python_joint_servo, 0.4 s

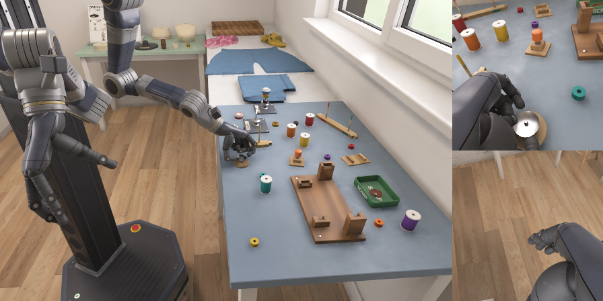R joints -76 39 86 140 -54 -97 64, 347 -275 254, 52 20 -83, -15 -94 -32, 96, tips 15 -12 123, 21 106 124, 4 106 125, -13 107 122, -28 104 102. L joints -11 -13 4 97 -24 -44 78, 450 204 17, 36 -30 -88, -65 -76 0, 24, tips 16 -20 106, 16 -75 107, 6 -44 74, -10 -40 66, -21 -39 60. Torso joints 652. Base. Camera 713 -522 591, -33 75 -57, 92 40 -1
right.servo_j([-1.331, 0.678, 1.506, 2.450, -0.949, -1.695, 1.109])
right.gripper.move(0.096)
right.move_thumb(0.015, -0.012, 0.123)
right.move_index(0.021, 0.106, 0.124)
right.move_middle(0.004, 0.106, 0.125)
right.move_ring(-0.013, 0.107, 0.122)
right.move_little(-0.028, 0.104, 0.102)
left.servo_j([-0.196, -0.231, 0.075, 1.696, -0.419, -0.775, 1.358])
left.gripper.move(0.024)
left.move_thumb(0.016, -0.020, 0.106)
left.move_index(0.016, -0.075, 0.107)
left.move_middle(0.006, -0.044, 0.074)
left.move_ring(-0.010, -0.040, 0.066)
left.move_little(-0.021, -0.039, 0.060)
torso.move(0.652)
base.move(0.000, 0.000, 0.000)

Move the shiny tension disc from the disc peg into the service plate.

left.servo_j([-0.195, -0.230, 0.075, 1.696, -0.419, -0.776, 1.357])
left.gripper.move(0.017)
left.move_thumb(0.017, -0.025, 0.106)
left.move_index(0.016, -0.070, 0.107)
left.move_ring(-0.009, -0.040, 0.066)
left.move_little(-0.022, -0.040, 0.059)
